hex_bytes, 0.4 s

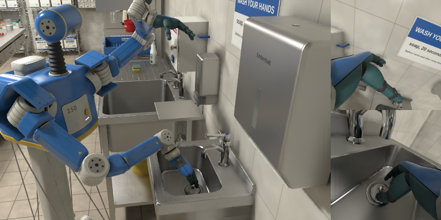R 115 837 1029, 34 93 16, 43 0 -90, 30, tips 15 16 125, 15 78 126, 7 43 74. L 64 271 1247, 46 51 -73, -83 -5 -56, 96, tips 15 12 123, 21 -106 124, 4 -106 125. Base. Camera 1734, 0 44 90, 100 0 0

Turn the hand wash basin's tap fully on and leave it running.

83A802768800800800B258008008008008008008008008008008047FD800800800000800800800800800800800800800800800800
